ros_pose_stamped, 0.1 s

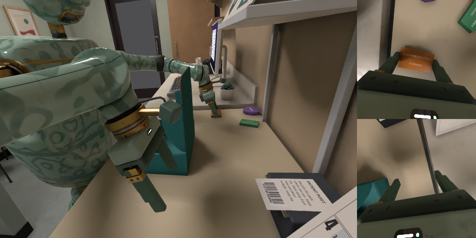R 417 -283 122, 34 -2 -94, -7 -100 0, 90. L 560 300 15, 34 -2 -94, -6 -100 0, 82. Base. Camera 491 -526 364, -14 90 -42, 99 11 -9
right_pose: {position: {x: 0.4168, y: -0.2834, z: 0.1215}, orientation: {x: 0.984, y: -0.033, z: 0.172, w: 0.004}}
right_gripper: {position: 0.0903}
left_pose: {position: {x: 0.5595, y: 0.2997, z: 0.0152}, orientation: {x: 0.985, y: -0.030, z: 0.172, w: 0.006}}
left_gripper: {position: 0.0825}
base: {forward: 0.0000, left: 0.0000, turn_left: 0.000}

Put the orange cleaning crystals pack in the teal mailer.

right_pose: {position: {x: 0.4167, y: -0.2834, z: 0.1216}, orientation: {x: 0.984, y: -0.033, z: 0.173, w: 0.004}}
left_pose: {position: {x: 0.5584, y: 0.2996, z: 0.0151}, orientation: {x: 0.984, y: -0.031, z: 0.174, w: 0.003}}
left_gripper: {position: 0.0731}
base: {forward: 0.0002, left: 0.0000, turn_left: 0.000}
